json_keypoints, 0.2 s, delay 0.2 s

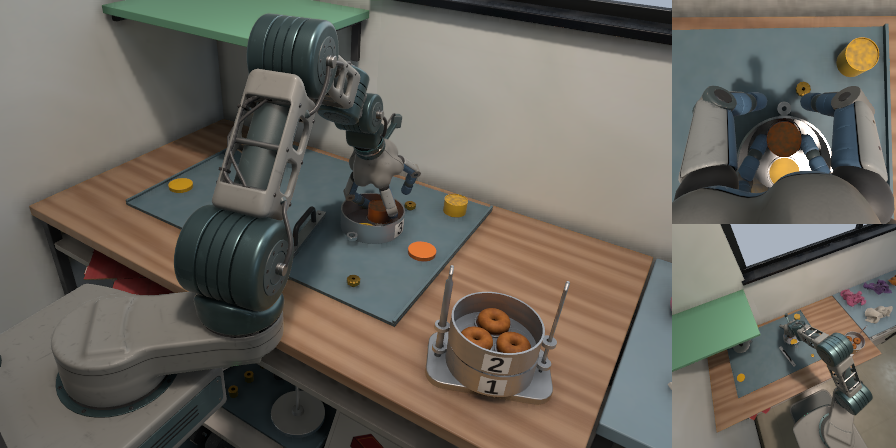R 710 -40 58, 48 -1 -87, -63 -70 -34, 70, tips 0 -43 157, 42 0 156, 0 46 157, -46 0 157. Base. Camera -223 -524 667, 70 46 -55, 56 -83 2
{"arm": {"points": [651.4, -38.8, 162.9, 737.9, -8.2, 73.3, 681.3, -71.3, 42.5], "thumb": [0.0, -43.1, 156.6], "index": [42.1, 0.0, 156.4], "middle": [0.0, 46.0, 157.0], "ring": [-45.7, 0.0, 157.2]}, "base": [0.0, 0.0, 0.000]}

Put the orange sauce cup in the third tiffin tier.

{"arm": {"points": [651.3, -38.9, 161.4, 737.9, -7.9, 72.0, 681.3, -71.1, 41.0], "thumb": [0.0, -45.6, 157.1], "index": [44.6, 0.0, 156.9], "middle": [0.0, 45.4, 156.9], "ring": [-44.9, 0.0, 157.0]}}
